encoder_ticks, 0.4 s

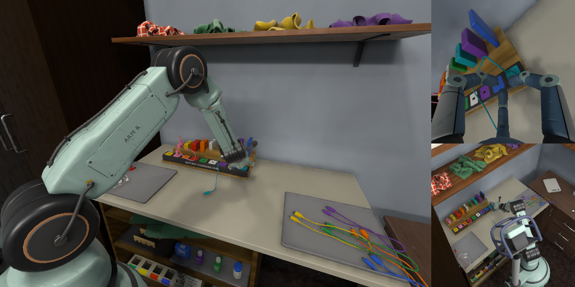R joints 21 42 103 132 32 12, 666 -160 104, 82 9 -57, -51 -35 -79, 20, tips 0 -18 132, 15 9 133, -15 9 133. Torso joints 309. Base. Camera -144 -360 551, 85 35 -40, 38 -93 0
2287,2525,3215,3546,2409,2183,20,0,-18,132,15,9,133,-15,9,133,309,0,0,2048

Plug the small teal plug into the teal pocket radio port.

2289,2502,3240,3545,2404,2186,24,0,-20,132,17,10,133,-17,10,133,309,0,0,2048
